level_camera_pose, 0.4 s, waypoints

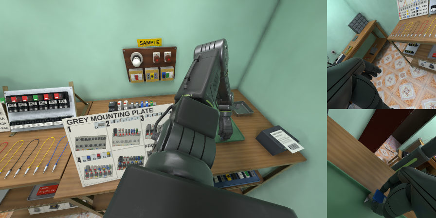R 320 567 395, 0 100 0, 3 0 -100, 7, tips 13 26 104, 13 55 105, 5 37 59, -8 34 53, -18 33 48. L -507 246 -214, 0 100 0, 97 0 -26, 81, tips 13 10 103, 18 -89 104, 3 -90 105, -11 -90 102, -24 -88 86. Base. Head -75 43. Camera 1407, 0 68 73, 100 0 0
R580642349500600500503500400007t500500500i500500500m500500500r500500500l500500500 L373561196500600500597500474081t500500500i500500500m500500500r500500500l500500500 B500500500 E500500

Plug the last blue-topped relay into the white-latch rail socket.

R578634351500600500503500400000t502519493i504480493m500500496r500500497l501500497 L373562196500600500597500474081
